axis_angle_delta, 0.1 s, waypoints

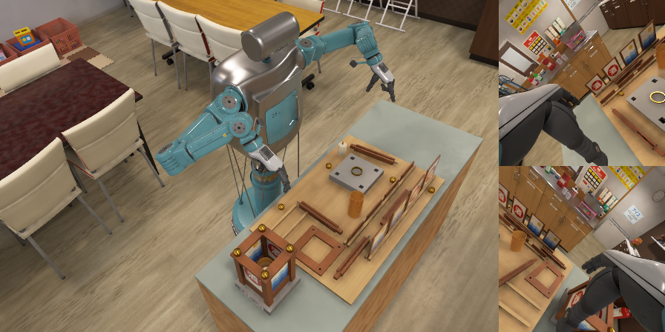R 400 -360 1156, 1 0 -100, 100 0 1, 96, tips 15 -12 123, 21 106 124, 4 106 125. L 420 300 1112, 0 0 -100, -100 0 0, 72, tips 15 12 123, 15 -105 124, 6 -44 78. Base. Camera 973 -955 2101, -52 45 -73, 73 68 -10

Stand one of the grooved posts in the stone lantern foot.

right position: 0.0 0.0 0.0; rotation: -0.18 0.98 0.04 0.4
left position: 0.1 0.0 -0.1; gripper: 7.2; thumb: 0.0 0.0 0.0; index: 0.0 -0.1 0.0; middle: 0.0 0.1 -0.4
base: 0.0 0.0 0.0
